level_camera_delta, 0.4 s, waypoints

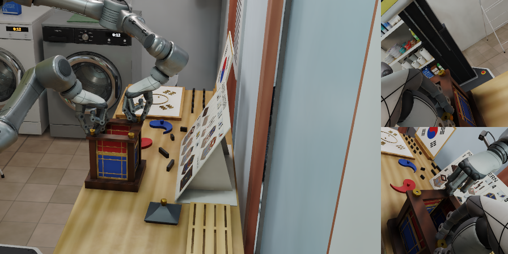R -272 645 1377, -1 100 0, 85 1 53, 9, tips 16 37 134, 26 62 135, 7 62 135, -11 45 61. L -142 645 1489, 0 100 -2, 99 0 13, 9, tips 17 -38 134, 26 -62 135, 7 -64 135, -11 -45 61. Base. Camera 842, 2 41 91, 100 -4 0

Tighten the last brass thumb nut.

R499499502499525499491t500515495i498491497m500494497r500502500 L500499499502524500491t500486495i499507497m500507497r500498499 B499500500
